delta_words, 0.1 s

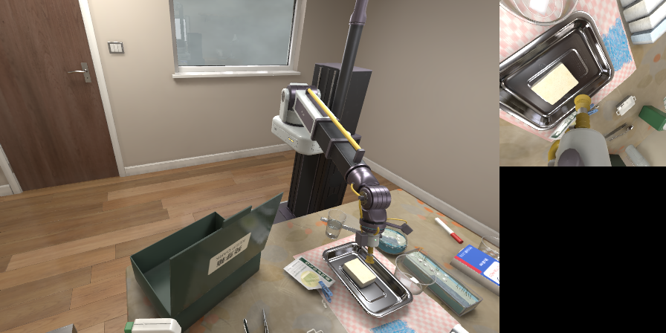R 385 588 510, 5 93 -36, 7 -36 -93, 40. Camera 1420, 3 49 87, 100 -5 0

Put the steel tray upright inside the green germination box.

R right 6 down 3 near 2 tipaway 0
